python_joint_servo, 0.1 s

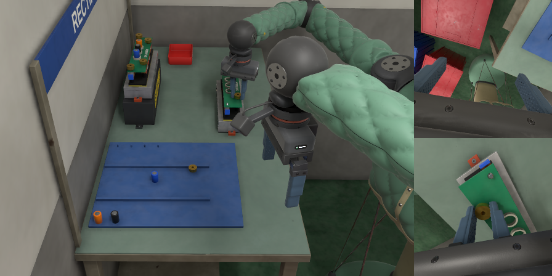R joints 73 88 -61 135 -82 100 168, 488 -448 117, -1 -1 -100, 86 -51 0, 22. L joints 134 50 -104 114 -56 97 -117, 606 208 368, 0 0 -100, 0 -100 0, 110. Torso joints 509. Base. Camera 853 728 876, -17 -77 -61, -98 21 2
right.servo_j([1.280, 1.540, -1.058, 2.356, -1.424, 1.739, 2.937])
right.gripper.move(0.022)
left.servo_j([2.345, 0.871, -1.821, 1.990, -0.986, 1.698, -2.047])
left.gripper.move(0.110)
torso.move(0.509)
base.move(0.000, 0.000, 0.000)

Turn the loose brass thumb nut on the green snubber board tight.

right.servo_j([1.279, 1.540, -1.058, 2.355, -1.424, 1.738, 2.936])
right.gripper.move(0.032)
